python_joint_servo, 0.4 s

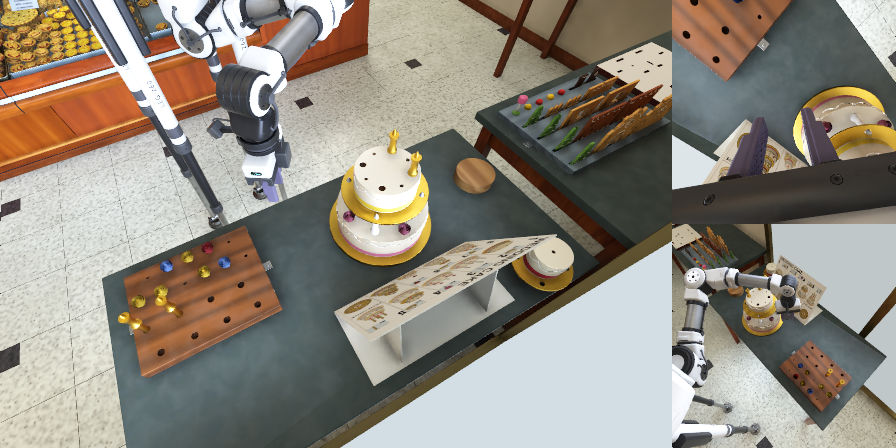R joints -37 108 86 104 71 90 71, 702 -137 308, 0 1 -100, -67 74 1, 36. Torso joints 687. Base. Camera 1110 -323 825, -42 35 -84, 68 73 -3
arm.servo_j([-0.653, 1.891, 1.500, 1.813, 1.243, 1.573, 1.239])
arm.gripper.move(0.036)
torso.move(0.687)
base.move(0.000, 0.000, 0.000)

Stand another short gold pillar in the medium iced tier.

arm.servo_j([-0.416, 1.859, 1.590, 1.768, 1.290, 1.510, 1.052])
